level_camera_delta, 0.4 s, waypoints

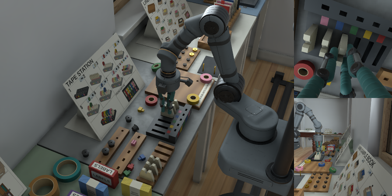R 79 1160 1217, 1 100 0, 59 0 -81, 19. Base. Camera 1232, -1 67 74, 100 1 0

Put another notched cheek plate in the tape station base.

R500513500500500501492 B500500500
